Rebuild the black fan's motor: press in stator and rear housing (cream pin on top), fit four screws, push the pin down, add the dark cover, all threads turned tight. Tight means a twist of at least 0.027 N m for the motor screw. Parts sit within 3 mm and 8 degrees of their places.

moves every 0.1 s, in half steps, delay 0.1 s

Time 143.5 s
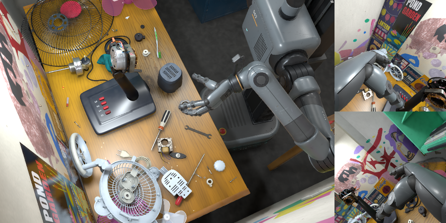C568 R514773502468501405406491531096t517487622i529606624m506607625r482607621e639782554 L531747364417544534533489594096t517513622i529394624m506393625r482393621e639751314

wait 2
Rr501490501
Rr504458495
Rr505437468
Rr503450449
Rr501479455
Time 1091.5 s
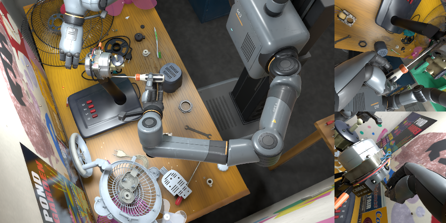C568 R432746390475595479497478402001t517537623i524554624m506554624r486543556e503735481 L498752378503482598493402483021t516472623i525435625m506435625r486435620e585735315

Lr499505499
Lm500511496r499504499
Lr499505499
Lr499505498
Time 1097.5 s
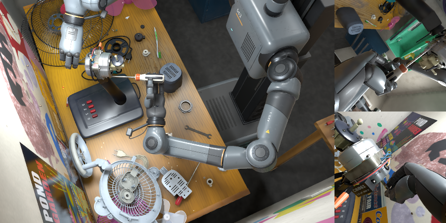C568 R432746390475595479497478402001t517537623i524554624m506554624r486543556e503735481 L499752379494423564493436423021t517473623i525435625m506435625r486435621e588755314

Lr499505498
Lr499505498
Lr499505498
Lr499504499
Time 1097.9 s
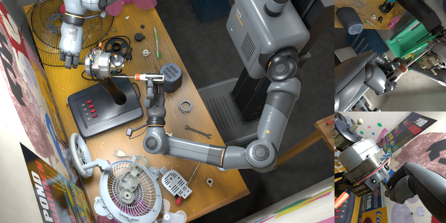C568 R432746390475595479497478402001t517537623i524554624m506554624r486543556e503735481 L499752379494423564494436423021t517473623i525435625m506435625r486435621e588755314

Lr499504499
Lr499504499
Lr499504499
Lr499504499
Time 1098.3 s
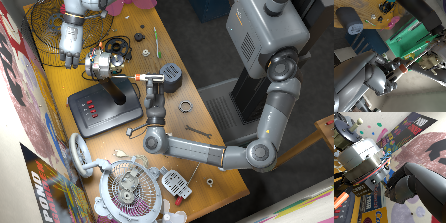C568 R432746390475595479497478402001t517537623i524554624m506554624r486543556e503735481 L499752379494423564493436423021t517472623i525435625m506435625r486435621e588755314

Lr499505499
Lt506458479r499505499
Lr499505499
Lr499505498
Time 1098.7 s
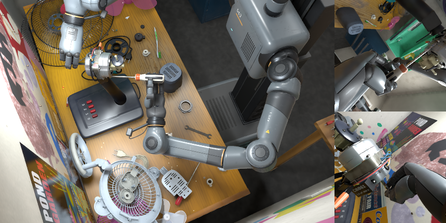C568 R432746390475595479497478402001t517537623i524554624m506554624r486543556e503735481 L498752379494423564493436423021t516472623i525434625m506435625r486435621e588755314

Lr499505498
Lr499505498
Lr499504499
Lr499504499
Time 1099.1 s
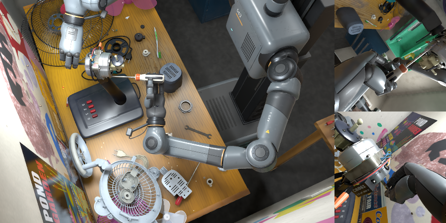C568 R432746390475595479497478402001t517537623i524554624m506554624r486543556e503735481 L498752379494423564493436423021t516472623i525435625m506435625r486435621e588755314

Lr499504499
Lr499505499
Lr499505499
Lr499505499
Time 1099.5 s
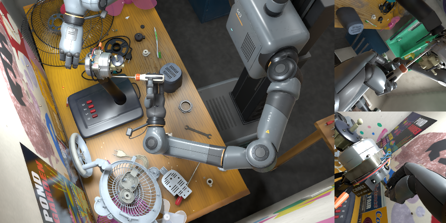C568 R432746390475595479497478402001t517537623i524554624m506554624r486543556e503735481 L498752379494423564493436423021t516472623i525434625m506435625r486435621e588755314

Lr499505498
Lr499505498
Lr499505499
Lr499504499
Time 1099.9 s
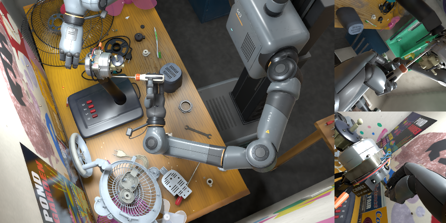C568 R432746390475595479497478402001t517537623i524554624m506554624r486543556e503735481 L498752379494423564493436423021t516472623i525434625m506435625r486435621e588755314

Lt507458480r499504499
Lr499505499
Lr499505499
Lr499505499
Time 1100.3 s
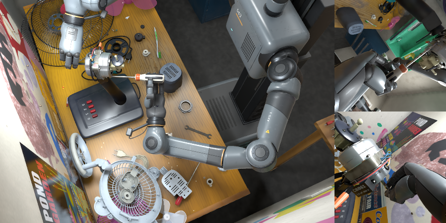C568 R432746390475595479497478402001t517537623i524554624m506554624r486543556e503735481 L498752379494423564493436423021t516472623i525435625m506435625r486435621e588755314

L497502498r499505498
L498502496r499505498
Lr499505498
L499502497r499504499
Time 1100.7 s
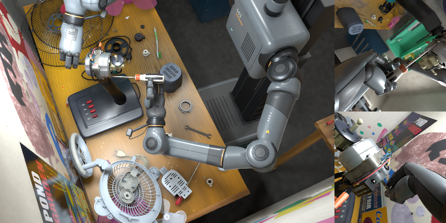C568 R432746390475595479497478402001t517537623i524554624m506554624r486543556e503735481 L499753378494423564493436423021t517472623i525435625m506435625r486435621e588755314

Lr499504499e498490499
L498500499r499504499
Lr499504499
Lr499504499
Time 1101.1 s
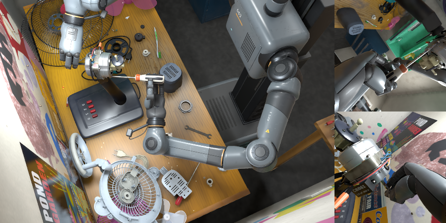C568 R432746390475595479497478402001t517537623i524554624m506554624r486543556e503735481 L499753378494423564493436423021t517472623i525434625m506435625r486435621e587754314

Lr499504499
Lr499504499
Lm500512495r499504499
L497500498r499504499
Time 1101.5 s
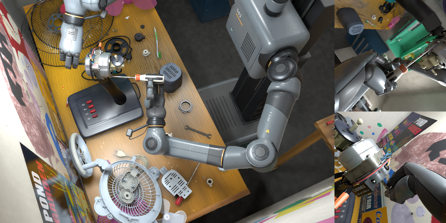C568 R432746390475595479497478402001t517537623i524554624m506554624r486543556e503735481 L499753378494423564493436423021t517472623i525434625m506435625r486435621e587754314

L494500499r499504499
L491500499r499504499
Lr499504499
Lr499504499
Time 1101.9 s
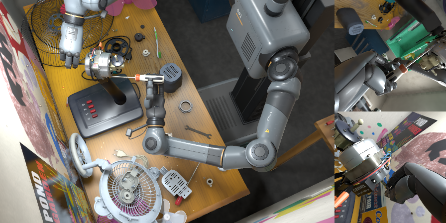C568 R432746390475595480497478402001t517537623i524554624m506553624r486543556e503735481 L498753378495423564493436423021t516473623i525435625m506435625r486435621e587754314

Lr499504499
Lr499504499
Lr499504499
Lr499504499
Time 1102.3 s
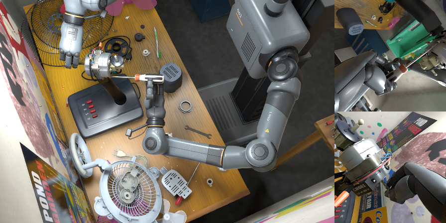C568 R432746390475595480497478402001t517537623i524554624m506553624r486543556e503735481 L498753378495423564493436423021t516473623i525435625m506435625r486435621e587754314

Lr499504499
Rt503530486i499489495 L492500498r499504499
L491500499r498504499
L491500499r498504499
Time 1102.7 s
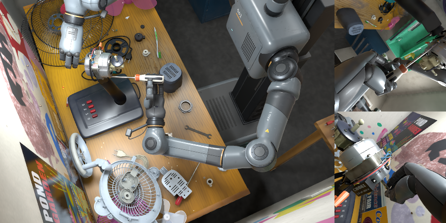C568 R432746390475595480497478402001t516536623i524554624m506553624r486543556e503735481 L498753378495423564493436423021t516473623i525435625m506435625r486435621e587755314

Lr498505499
Lr498505499
Lr498505499
Lr499505498
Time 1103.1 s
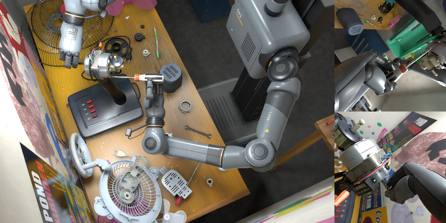C568 R432746390475595480497478402001t516536623i524554624m506553624r486543556e503735481 L498753379495423564493436423021t516473623i525435625m506435625r486435621e587755314

Lr499505498
Lr498505499
Lr498504499
Lr498504499
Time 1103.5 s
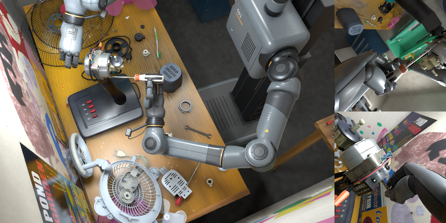C568 R432746390475595480497478402001t516536623i524554624m506553624r486543556e503735481 L498753379495423564493436423021t516472623i525435625m506435625r486435621e587755314

Lr498505499
Lr498505499
Lr498505499
Lr498505498
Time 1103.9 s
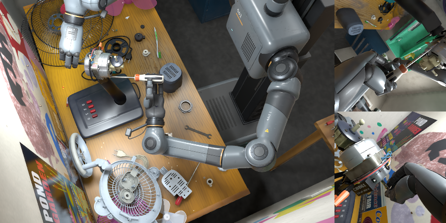C568 R432746390475595480497478402001t516536623i524554624m506553624r486543556e503735481 L498753379495423564493436423021t516473623i525435625m506435625r486435621e587755314

Lr498505498
Lr498505499
Lr498504499
Lr498504499
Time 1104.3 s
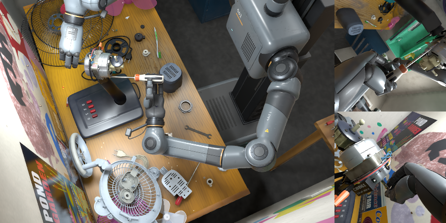C568 R432746390475595480497478402001t516536623i524554624m506553624r486543556e503735481 L498753379495423564493436423021t516472623i525435625m506435625r486435621e587755314

Lr498505499
Lr498505499
Lt508458479r498505499
Lr498505498
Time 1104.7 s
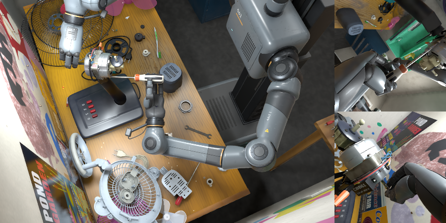C568 R432746390475595480497478402001t516536623i524554624m506553624r486543556e503735481 L498753379495423564493436423021t516472623i525435625m506435625r486435621e587755314

Lr498505498
Lr498505499
Lr498504499
Lr498504499
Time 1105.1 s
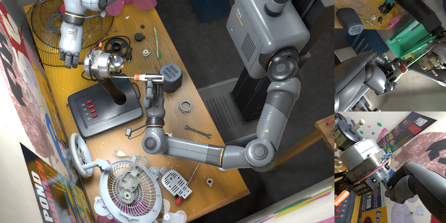C568 R432746390475595480497478402001t516536623i524554624m506553624r486543556e503735481 L498753379495423564493436423021t516472623i525435625m506435625r486435621e587755314

Lr498505499
Lr498505499
Lr498505499
Lr498505498
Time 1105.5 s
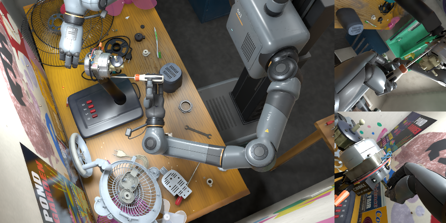C568 R432746390475595480497478402001t516536623i524554624m506553624r486543556e503735481 L498753379495423564493436423021t516472623i525435625m506435625r486435621e587755314

Lr498505498
Lt509458479r498505499
Lr498504499
Lr498504499
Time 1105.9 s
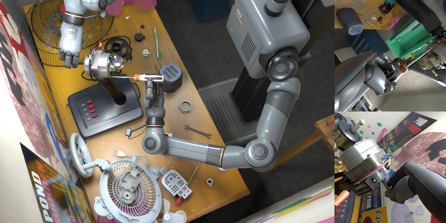C568 R432746390475595480497478402001t516536623i524554624m506553624r486543556e503735481 L498753379495423564494436423021t516473623i525435624m506435625r486435621e587755314

Lr498505499
Lr498505499
Lr498505499
Lr498505498
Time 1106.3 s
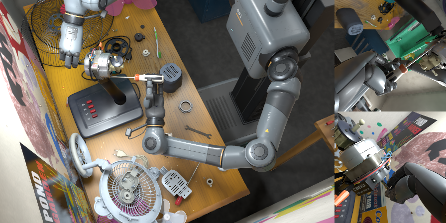C568 R432746390475595480497478402001t516536623i524554624m506553624r486543556e503735481 L498753379495423564494436423021t516473623i525435624m506435625r486435621e587755314

Lr498505498
Lr498505499
Lr498504499
Lr498504499
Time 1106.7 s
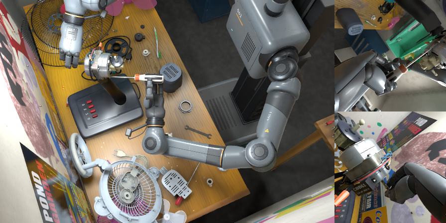C568 R432746390475595480497478402001t516536623i524554624m506553624r486543556e503735481 L498753378495423564494436423021t516473623i525435624m506435625r486435621e587755314

Lr498505499
Lr498505499
Lr498505499
Lr498505498
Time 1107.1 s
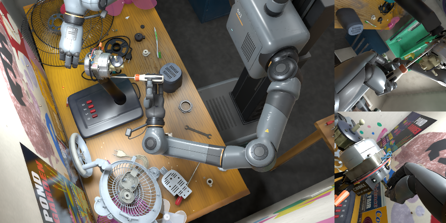C568 R432746390475595480497478402001t516536623i524554624m506553624r486543556e503735481 L498753378495423564494436423021t516473623i525435624m506435625r486435621e587755314

Lr499505498
L492502498503500499500r498505499
L493502500514498497500r498504499
L492504502525496497500r498504499
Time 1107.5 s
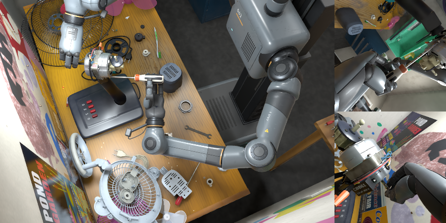C568 R432746390475595480497478402001t516536623i524554624m506553624r486543556e503735481 L498753378494421561493439421021t516473623i525435624m506435625r486435621e587756314

L493506503530496497500r498505499
L493504500532496498500r498505499
L493504500533496496500r498505498
L493504503530496497500r499505498
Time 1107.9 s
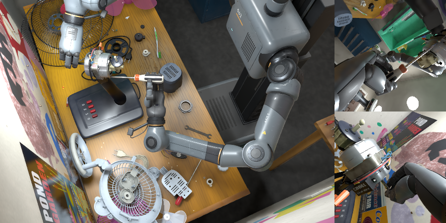C568 R432746390475595480497478402001t516536623i524554624m506553624r486543556e503735481 L498753379492409541494459409021t516473623i525435624m506435625r486435621e587764316

Lr498505499
L494502499505498499500r498504499
Rt505530486 L492502498r498505499
Lr498505499
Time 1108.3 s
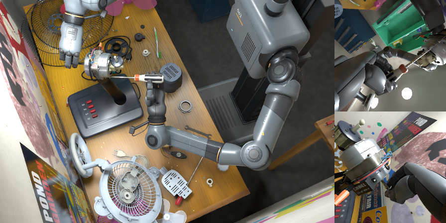C568 R432746390475595480497478402001t516536623i524554624m506553624r486543556e503735481 L498753379491407534495466406021t516473623i525435624m506435625r486435621e587766317

Lr498505499
Lr498505498
Lr499505498
L494502499507498497500r498505499
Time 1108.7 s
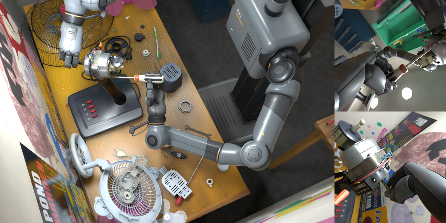C568 R432746391475595480497478402001t517536623i524554624m506553624r486543556e503735481 L498753379491407534495466406021t516473623i525435624m506435625r486435621e587767317

L493502500518498497500r498504499
L493502503527498498500r498504499
L493504503532496498500r498505499e492534516
L493504503533496496500r498505499
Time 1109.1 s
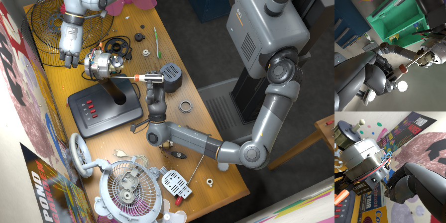C568 R432746391475595480497478402001t517536623i524554624m506553624r486543556e503735481 L498753379489402518496482402021t516473623i525435624m506435625r486435621e586772319

L493502503533496496500r498505498
L493502503525496497500r499505498
L493504500514498497500r498505498
Lr498504499
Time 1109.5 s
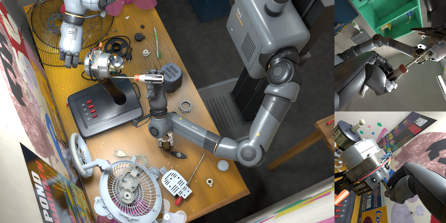C568 R432746391475595480497478402001t517536623i524554624m506553624r486543556e503735481 L498753379487401500498500400021t516473623i525435624m506435625r486435621e586778322

Lr498504499
L492502498500500500500t509458480r498504499
Lr498504499
Lr498504499
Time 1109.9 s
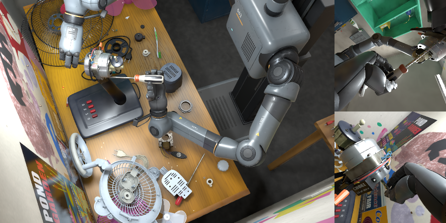C568 R432746391475595480497478402001t517536623i524554624m506553624r486543556e503735481 L498753379488401500498500400021t517473623i525435624m506435625r486435621e586778322

Lr498504499
Lr498504499
Lr498504499
L496500500r498504499
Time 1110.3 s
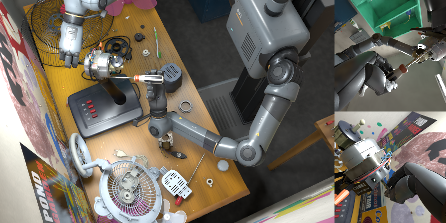C568 R432746391475595480497478402001t517536623i524554624m506553624r486543556e503735481 L498753379488401500498500400021t517473623i525435624m506435625r486435621e586778322

L503500499496500500500r498504499
L510500499488500500500r498504499
L514500499477500503500r498504499
L518502501468498506500r498504499
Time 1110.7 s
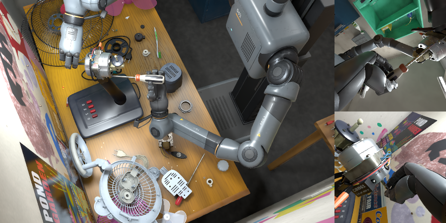C568 R432746390475595479497478402001t517536623i524553624m506553624r486543556e503735481 L500753379488401509498491400021t518473624i525435624m506436624r486436620e588775320

L510510506471494513500t506458479m500511496r498503499e500474488
Rt503531485m500485492 L498520511477488519500r498503499
L492524514480486521500r498503499
L492524514483486520500r498503499
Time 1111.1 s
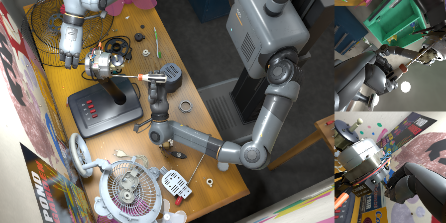C568 R432746390475595479497478402001t517536623i524554624m506553624r486543556e503735481 L500757382499404527508473404021t518473623i525435624m506436624r486436620e587773319

L493524512483486520500r498503499
L494524513481486519500r498503499
L494524513481484519500r498503499
L491520511482486517500t506458480r498503499
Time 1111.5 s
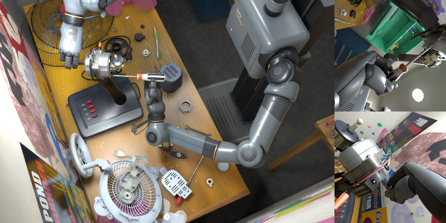C568 R432746390475595479497478402001t517536623i524554624m506553624r486543556e503735481 L499763385510409540523463410021t518473623i525434624m506436625r486436620e585774320

L486510508r498503499
L482498506496498502500r498503499
Lr498503499
Lt506458480r498503499
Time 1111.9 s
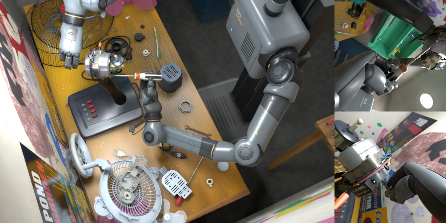C568 R432746390475595479497478402001t517536623i524554624m506553624r486543556e503735481 L497764387512411544527460412021t518473624i525435624m506436625r486436620e583774322

Lr498503499
Lr498503499
Lt506458480r498503499
Lr498503499
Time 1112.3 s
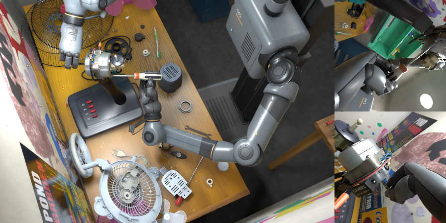C568 R432746390475595479497478402001t516536623i524554624m506554624r486543556e503735481 L497764387512411544527460412021t517473623i525435624m506436625r486436620e583774322

Lr498503499
Lt506458480r498503499
Lr498503499
Lr498503499
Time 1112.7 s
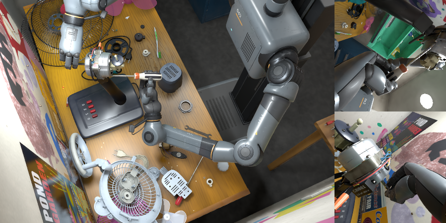C568 R432746390475595479497478402001t516536623i524554624m506554624r486543556e503735481 L497764387512411544527460412021t517473623i525435624m506435625r486435620e583774322

Lr498503499
Lr498503499
Lr498503499
Lr498503499
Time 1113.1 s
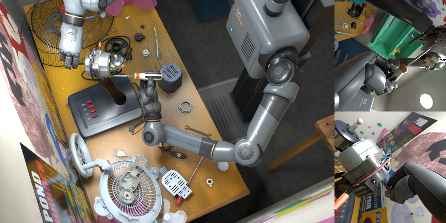C568 R432746390475595479497478402001t516536623i524554624m506554624r486543556e503735481 L497764387512411544527460412021t517473623i525435624m506435625r486435620e583774322

Lr498503499
Lt506458480r498503499
Lr498503499
Lr498503500
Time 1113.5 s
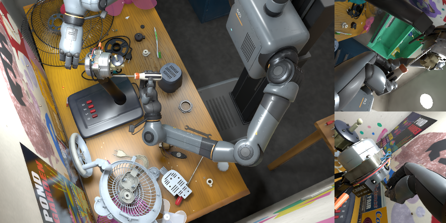C568 R432746390475595479497478402001t516537623i524554624m506554624r486543556e503735481 L497764387512411544527460412021t517473623i525435624m506435625r486435620e583774322

Lr498503499
Lr498503499
Lr498504499
L500500500502500501500r498503499
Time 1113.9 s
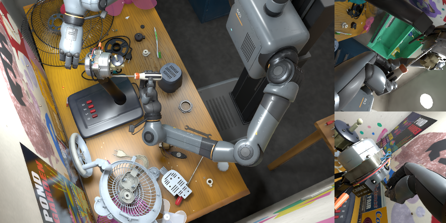C568 R432746390475595479497478402001t516537623i524554624m506554624r486543556e503735481 L497764387512411544527460412021t517473623i525435624m506435625r486435620e583774322

Lr498503499
Lr498503499
Lr498503499
Lr498503499
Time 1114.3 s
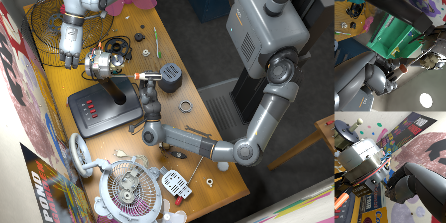C568 R432746390475595479497478402001t516537623i524554624m506554624r486543556e503735481 L497764386512411544527461412021t517473623i525435624m506435625r486435620e583775322

Lr498503500
Lr498503500
Lm500512495r498503499
Lr498504499
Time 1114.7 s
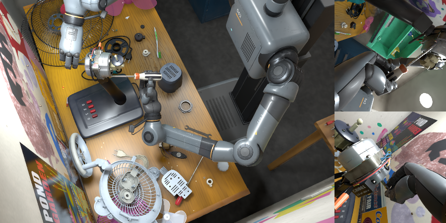C568 R432746390475595479497478402001t516537623i524554624m506554624r486543556e503735481 L497764386512411544527461412021t517473623i525435624m506435625r486435621e583775322

Lr498504499
Lr498503499
Lr498504499
Lr498504499
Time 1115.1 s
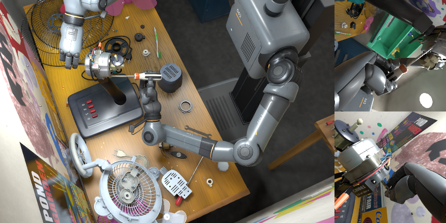C568 R432746390475595479497478402001t516537623i524554624m506554624r486543556e503735481 L497764386512411544527461412021t517473623i525435624m506435625r486435621e583775322

Lr498503499
Lr498503499
Lr498503499
Lr498503499
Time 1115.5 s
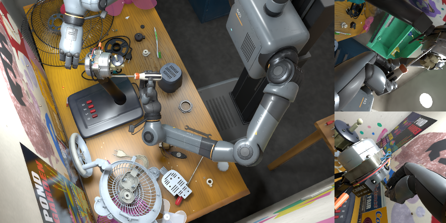C568 R432746390475595479497478402001t516537623i524554624m506554624r486543556e503735481 L497764386512411544527461412021t517473623i525435624m506435625r486435621e583775322

Lr498503499
Lr498503499
Lr498503499
Lr498503500
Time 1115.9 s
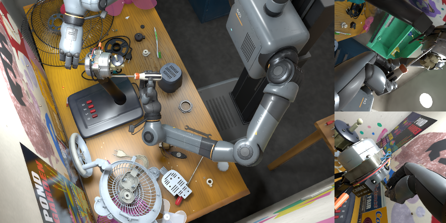C568 R432746390475595479497478402001t516537623i524554624m506554624r486543556e503735481 L497764386512411544527461412021t517473623i525435624m506435625r486435620e583775322

Lr498503500
Lr498503499
Lr498504499
Lr498504499
